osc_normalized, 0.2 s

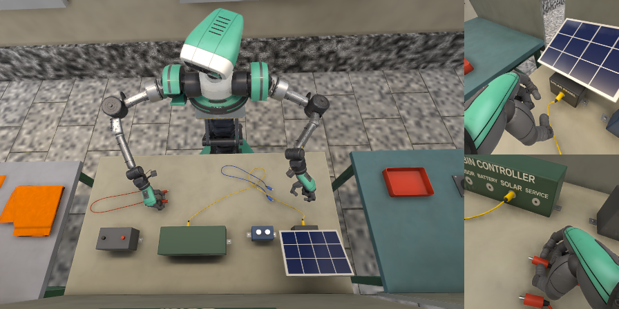R 536 -290 13, -2 47 -88, 100 4 0, 3, tips 18 33 106, 19 59 108, 7 44 66, -10 41 59, -21 41 54. L 569 372 161, 41 -23 -88, -50 -87 0, 16, tips 17 -25 106, 17 -69 108, 6 -44 74, -10 -41 66, -22 -39 60. Base. Camera 860 96 1211, -44 -2 -90, 1 100 -3

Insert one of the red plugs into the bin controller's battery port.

[0.010, 0.084, 0.152, 0.001, 0.069, -0.209, 0.99, 0.005, 0.013, -0.007, 0.001, -0.014, -0.006, 0.000, 0.000, -0.017, 0.000, 0.007, -0.007, 0.000, 0.003, -0.009, 0.000, 0.000, 0.000, 0.000, 0.000, 0.000, 0.66, 0.000, 0.000, 0.000, 0.000, 0.000, 0.000, 0.000, 0.000, 0.000, 0.000, 0.000, 0.000, 0.000, 0.000, 0.000, 0.000, 0.000, 0.000]
